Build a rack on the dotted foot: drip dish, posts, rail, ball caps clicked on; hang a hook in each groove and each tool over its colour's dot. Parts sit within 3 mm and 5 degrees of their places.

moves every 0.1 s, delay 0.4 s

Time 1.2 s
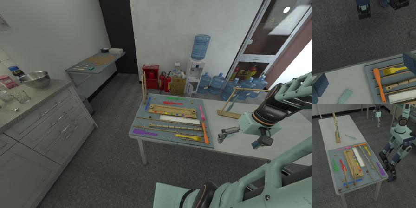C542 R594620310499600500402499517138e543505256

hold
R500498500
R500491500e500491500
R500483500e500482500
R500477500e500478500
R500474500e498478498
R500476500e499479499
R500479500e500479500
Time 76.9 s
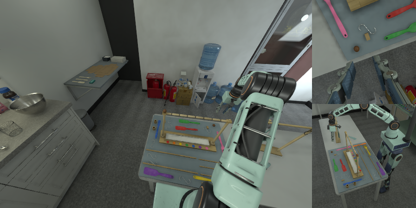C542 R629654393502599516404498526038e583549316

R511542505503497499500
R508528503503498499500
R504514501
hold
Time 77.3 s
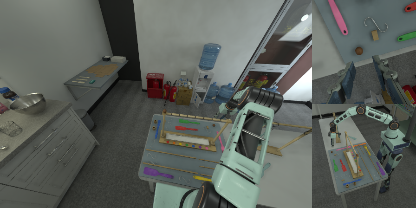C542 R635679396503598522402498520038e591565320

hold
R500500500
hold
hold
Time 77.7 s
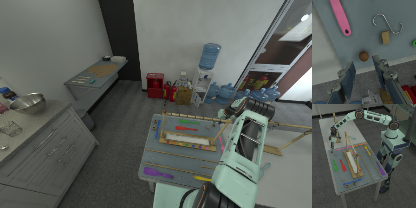C542 R638692398503597525401499517038e595576320

hold
R500506500499504500500
R499513500498507500500
R499520502499505500500
R501522504500502500500
R501519504
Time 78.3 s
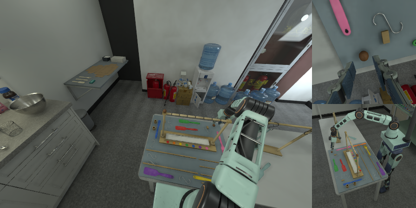C542 R639692398503597526401499517038e595576320

R501514503
R501511503
R501510502
R500506501
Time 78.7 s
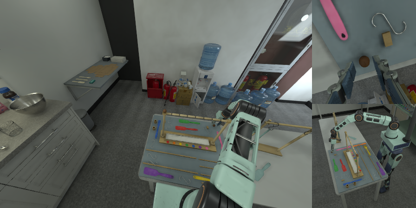C542 R639700399505597524403499524038e593583323

hold
hold
R500500500500500500462
hold
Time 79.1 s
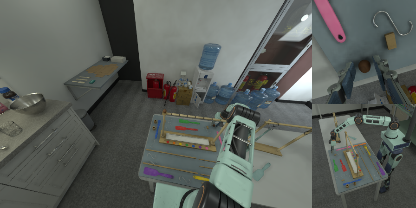C542 R639705400505597524403499524038e593590324

hold
hold
hold
hold
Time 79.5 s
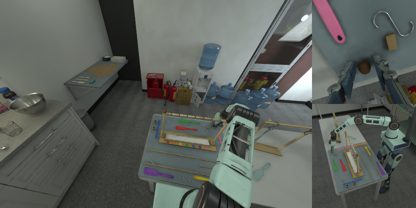C542 R639706400505597524403499524038e593590324

hold
hold
R500487500
R500473501
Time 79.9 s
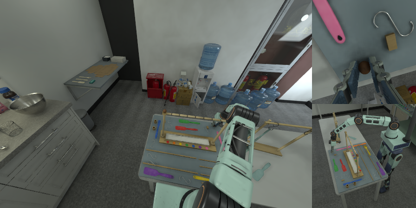C542 R639706400505597524403499524023e593590324

R500461500
R500455499499501501500
R500447500499502502500
R500442500500501502500
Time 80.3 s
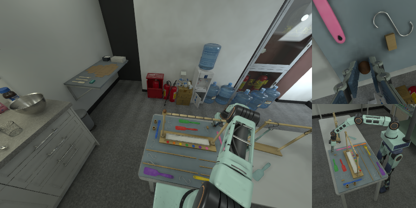C542 R639704400505597524403499524022e593588323

R500440500500501502500
R500440500500502503500
R500440501
R500440500500501502500
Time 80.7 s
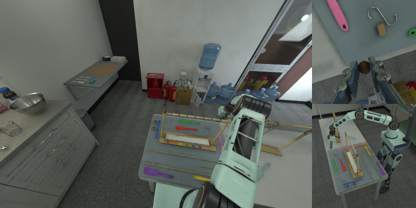C542 R639684400504597524403498526022e592573321

R500440500499502502500
R500440499499502503500
R494441496500502503500
R487446489500504504500
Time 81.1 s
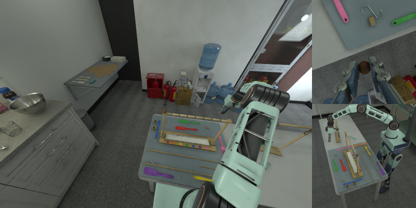C542 R639657400502597524404495527022e589558317

R475458478499506506500
R465473468499507508500
R458487462498507509500
R454496460498507510500
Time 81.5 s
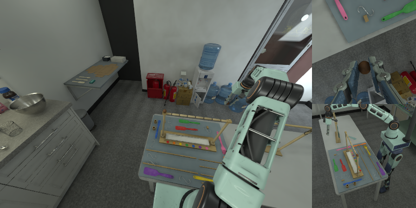C542 R638631399499597524405492530022e587549313

R453501460498507510500
R454501460498507509500
R454501459498508509500
R454501459498508510500
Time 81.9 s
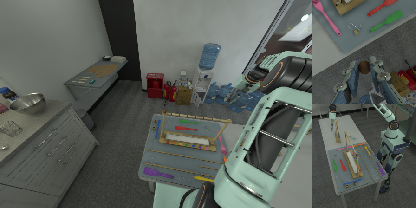C542 R624617387492597524410483540022e579531301

R454501459497507510500
R454503459497507510500
R457511460495509512500
R462522461493511514500
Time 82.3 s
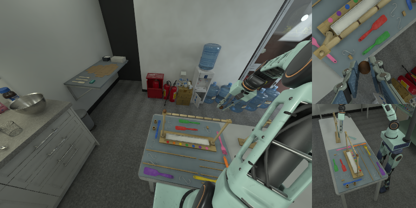C542 R603617369482596524418472550022e569517287

R473536466490512516500
R483548471488513517500
R490556476487514518500
R495556479487513517500
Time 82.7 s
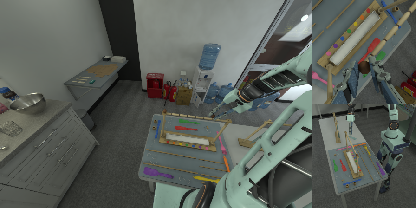C542 R584619351471593523430463561022e559510275

R495557480486513517500
R496557480486513517500
R497556480487513516500
R496557480487513516500
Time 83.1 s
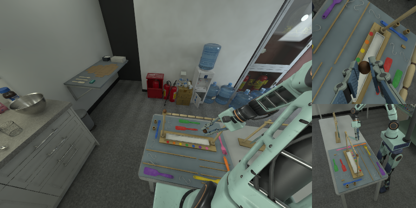C542 R575638337452586516455460580022e569515281

R495556481487514516500
R496556480487514515500
R496554480487513515500
R496550483488512514500
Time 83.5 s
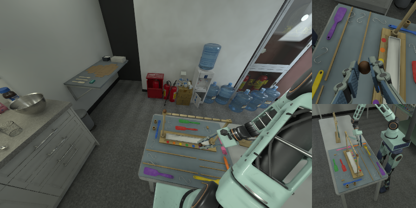C542 R573663329432573510481470594022e590535295

R497540487491509511500
R498526490494506507500
R499513495497503503500
hold
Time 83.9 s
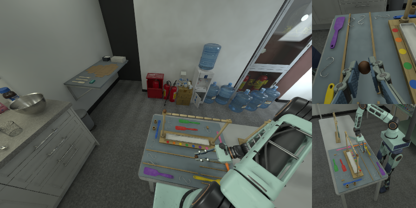C542 R571688320418556512507488599022e609565301

hold
hold
hold
hold
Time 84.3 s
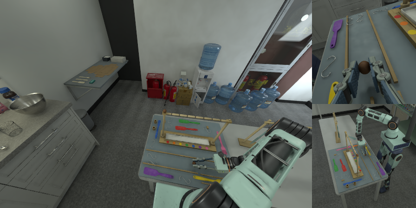C542 R570701316413546516518500598022e615583299

hold
R500506500
R500512500
R499512500
R500508500
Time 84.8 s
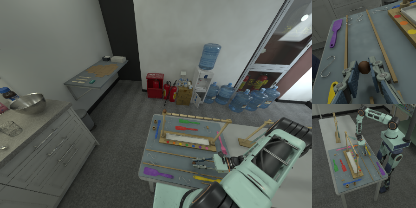C542 R570700316413546515517500598022e615582299

R500506500
R500505500
R500503500
R500501500500500500516
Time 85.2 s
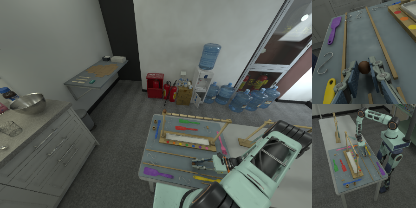C542 R570705316413546515517500599022e615586300

hold
R500500500
hold
hold
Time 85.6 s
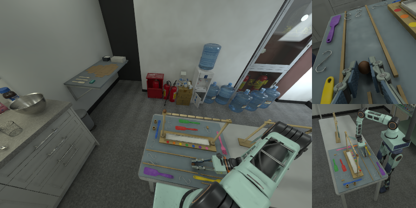C542 R570706316413546515517500598023e615588300

hold
R502487500
R503475500501499498500
R501475500506495493500
R497481500511491488500
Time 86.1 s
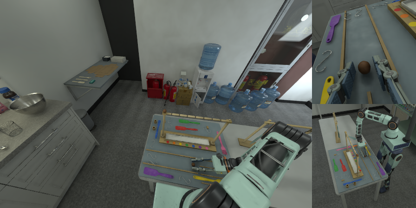C542 R570706316413546515517500598039e615588300

R495487501514486484500
R495491500514483482500
R496494500512480483500
R498497500510477483500
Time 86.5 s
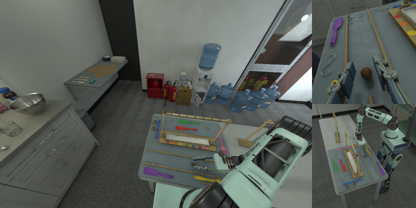C542 R571698316415550515514495599038e614578299

R499498500509477483500
R499498500508477483500
R499498500508476484500
R499498501508476484500
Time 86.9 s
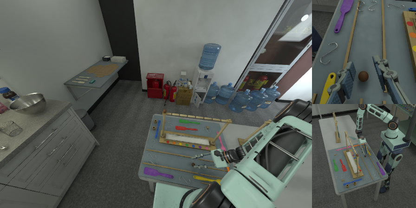C542 R569694316427568507486475596038e607560301

R499498500508477483500
R499498500508477483500
R499498500508477484500
R499498501508477484500
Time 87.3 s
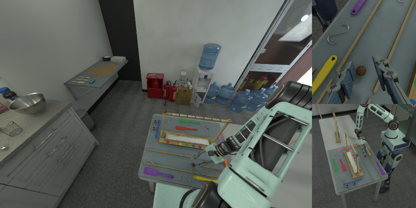C542 R568693316447585495447472580038e595549305

R500498501508478484500
R500498500508479485500
R500498500506484488500
R500498501504489492500
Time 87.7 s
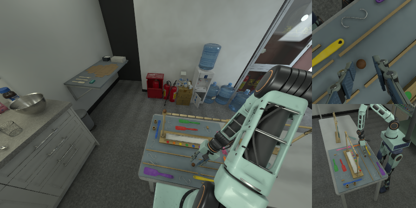C542 R568693316473596492417481552038e582539308

R499500500501494496500
R500500500
hold
hold
